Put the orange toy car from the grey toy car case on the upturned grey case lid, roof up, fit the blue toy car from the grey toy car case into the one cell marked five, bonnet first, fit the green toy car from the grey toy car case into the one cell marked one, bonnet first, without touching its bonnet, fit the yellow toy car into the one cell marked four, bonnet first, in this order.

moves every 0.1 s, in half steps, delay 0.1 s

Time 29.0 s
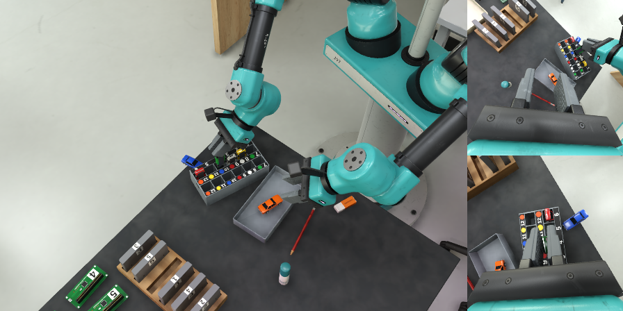C557 R478805450439571464450501587011 L521757396428568516512489599033

R500536500
R500534500
R500534500
R500528500
R500520500
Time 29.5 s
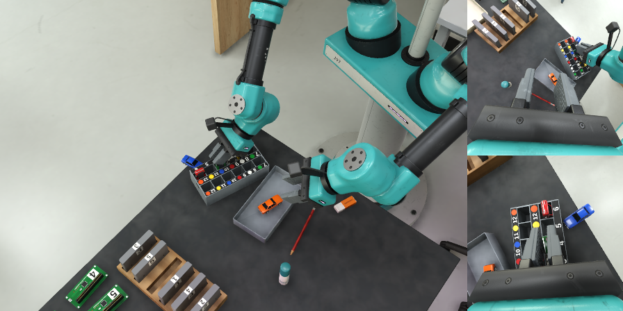C557 R478813450439571464450501587011 L521757396428568516512489599033

R500514500500500500523
hold
hold
hold
hold
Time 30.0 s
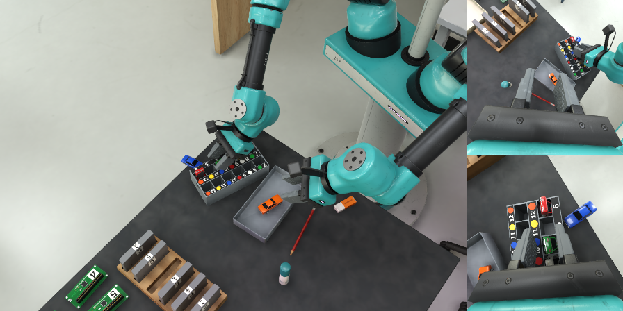C557 R478816450439571464451501587034 L521757396428568516512489599033

hold
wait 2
R500484500
R500466500
R499450501496498498500
R493448504490498495500
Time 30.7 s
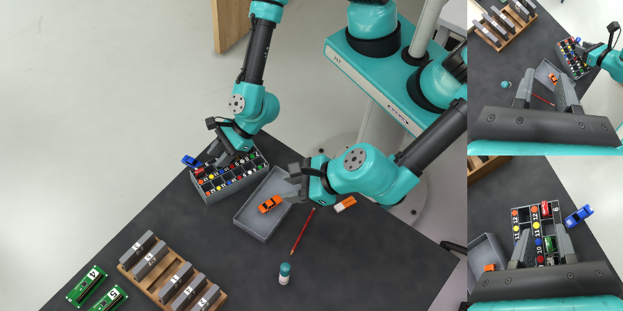C557 R478809451439570463450503587034 L521757396428568516512489599033

R481460512481496488500
R471480518470494481500
R465494524465494475500
R465500524462492472500
R466504522465492473500
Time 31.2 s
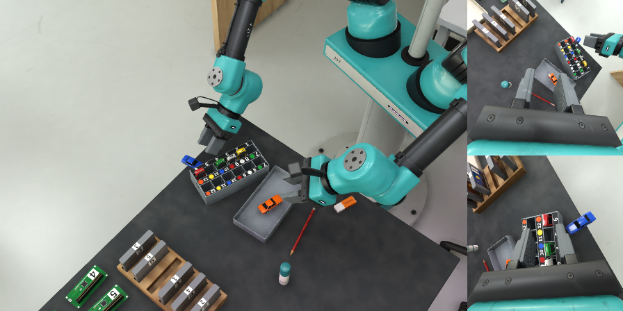C557 R471803455452568444449531581034 L521756396428568516512489599033

R471504521466492474500
R471504521468492473500
R472506523469490471500
R470512524466488468500
R465514526462486464500
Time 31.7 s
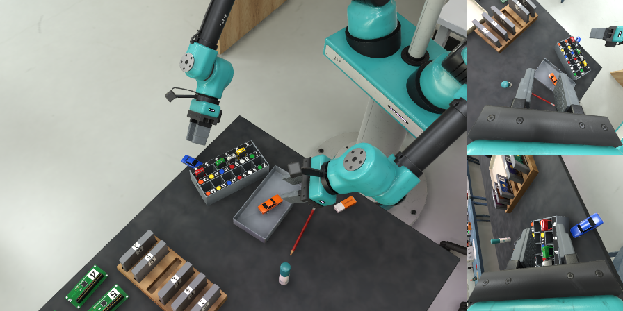C557 R462805461477554419458570558034 L521756396428568516512489599033

R464518529461482460500
R467522529463478458500
R466526531463474458500
R467530532464470460500
R470536532468464461500
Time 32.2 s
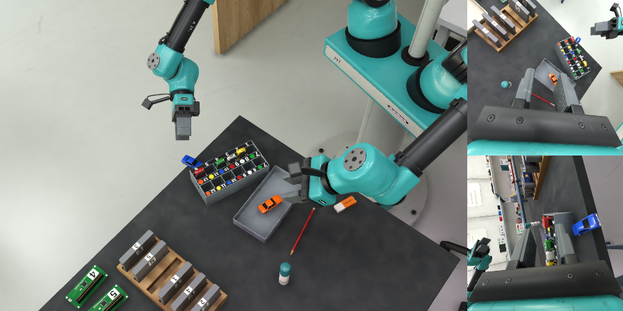C557 R454810469509528404480595526034 L521756396428568516512489599033

R473540532471460464500
R476548527475460472500
R478558520477458478500
R485564498484464485500
R493572477491474492500
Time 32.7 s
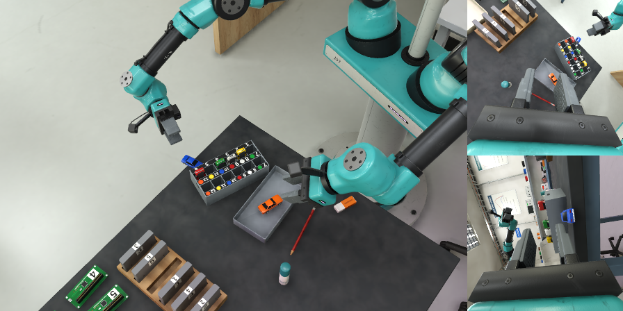C557 R447823477549498413503600500034 L521757396428568516511489599033

R499558469495486497500
R503536473497496500500
R502516482
R500506492
hold
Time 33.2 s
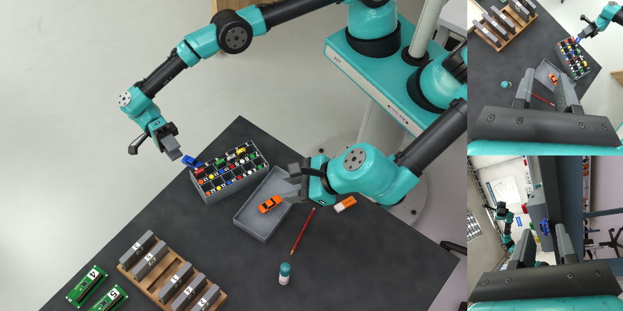C557 R447834471557494418505600497034 L521756396428568516512489599033

hold
R505500493
R511498488
R514498482
R515498478500498497500
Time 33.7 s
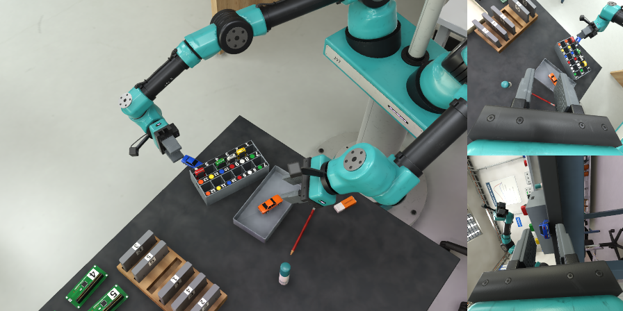C557 R448834469556494418505600497034 L521757396428568516512489599033

R517498477
R515498481499500499489
R512498486
R508500491501500499500
R503500495
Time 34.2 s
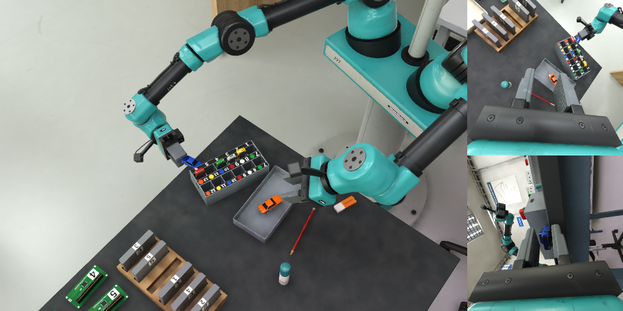C557 R452833464557493418507600497023 L521757396428568516512489599033

hold
hold
R500500500500500500478
hold
hold
hold
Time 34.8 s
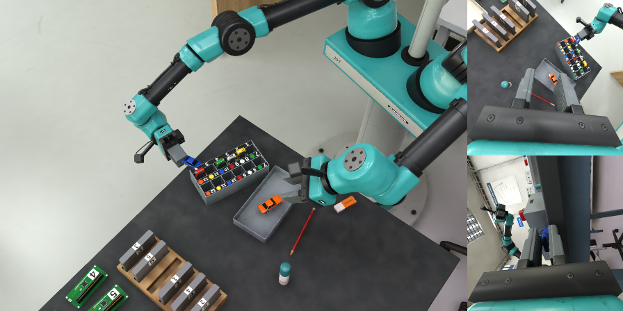C557 R452833463557493418507600497012 L521757396428568516512489599033

hold
hold
R500486500
R501468499
R503444497
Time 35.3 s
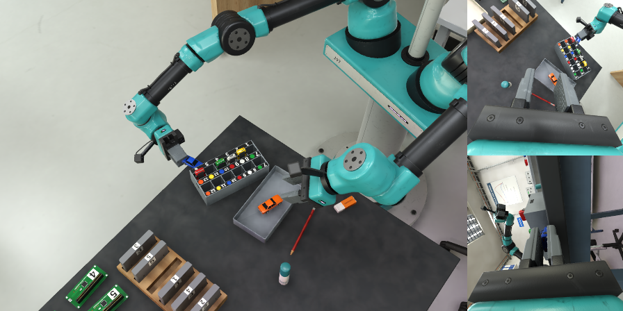C557 R452832463557493418508600497011 L521757396428568516512489599033

R504430496499500501500
R504424496497498508500
R506428495496494517500
R507442493493490531500
R509458492489488542500
